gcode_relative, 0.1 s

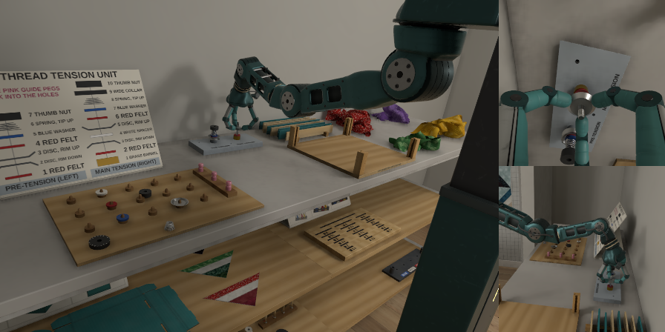R 722 -78 57, 0 0 -100, -93 37 0, 32, tips 0 -25 136, 20 12 136, -21 12 136. Base. Camera -267 725 431, 69 -62 -37, -63 -77 9

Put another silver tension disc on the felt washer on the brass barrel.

G91 G1 X-0.1 Y0.1 Z-6.9 A0.0 B0.0 C0.0 S16.8
